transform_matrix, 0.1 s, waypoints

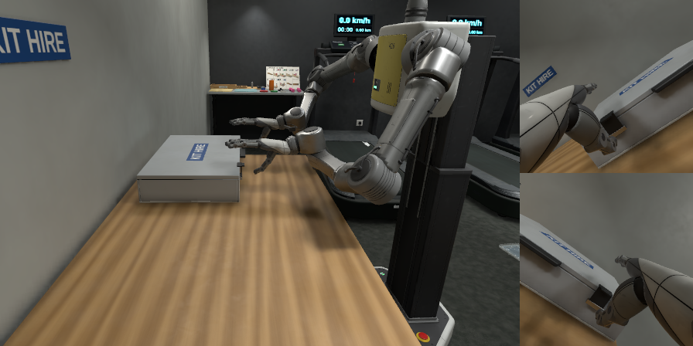R 571 -304 98, 59 0 -81, 81 0 59, 104, tips 15 27 135, 29 155 104, 5 166 110, -19 156 105. L 576 34 96, 59 -1 -81, -81 1 -59, 104, tips 15 -26 135, 29 -158 101, 5 -166 110, -19 -156 105. Base. Camera 617 1154 479, -6 -94 -34, -100 6 2
right matrix: -0.002 0.810 0.587 0.571 1.000 0.001 0.003 -0.304 0.002 0.587 -0.810 0.098; gripper: 0.104; thumb: 0.015 0.027 0.135; index: 0.029 0.155 0.104; middle: 0.005 0.166 0.110; ring: -0.019 0.156 0.105
left matrix: -0.012 -0.809 0.588 0.576 -1.000 0.010 -0.007 0.034 0.000 -0.588 -0.809 0.096; gripper: 0.104; thumb: 0.015 -0.026 0.135; index: 0.029 -0.158 0.101; middle: 0.005 -0.166 0.110; ring: -0.019 -0.156 0.105
base: 0.000 0.000 0.000

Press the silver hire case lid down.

right matrix: -0.001 0.812 0.584 0.572 1.000 -0.003 0.006 -0.289 0.007 0.584 -0.812 0.098; middle: 0.005 0.165 0.110; ring: -0.019 0.157 0.105
left matrix: -0.003 -0.807 0.591 0.566 -1.000 0.001 -0.003 0.045 0.002 -0.591 -0.807 0.106; thumb: 0.010 0.008 0.134; index: 0.025 -0.115 0.133; middle: 0.007 -0.116 0.135; ring: -0.012 -0.113 0.131
